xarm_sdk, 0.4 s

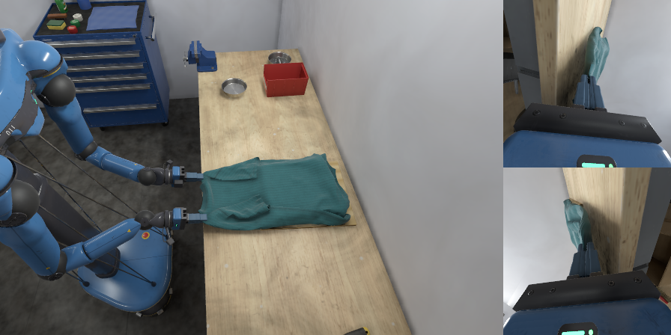R 509 -111 936, 97 3 -26, -26 -1 -97, 4. L 504 91 936, 97 3 -25, 25 0 97, 3. Base. Camera 601 -629 1991, 11 57 -81, 99 -14 3
right.set_servo_cartesian([509.2, -110.8, 936.1, -104.8, -0.2, -88.2])
right.set_gripper_position(35)
left.set_servo_cartesian([503.7, 91.4, 936.4, 104.5, -0.2, 91.7])
left.set_gripper_position(26)
base.move(0.0, 0.0, 0.0)

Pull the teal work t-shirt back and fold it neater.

right.set_servo_cartesian([504.2, -111.6, 927.8, -103.5, -0.2, -88.5])
right.set_gripper_position(0)
left.set_servo_cartesian([498.8, 92.0, 928.1, 103.8, 0.0, 91.7])
left.set_gripper_position(0)
base.move(-0.2, 0.0, 0.0)
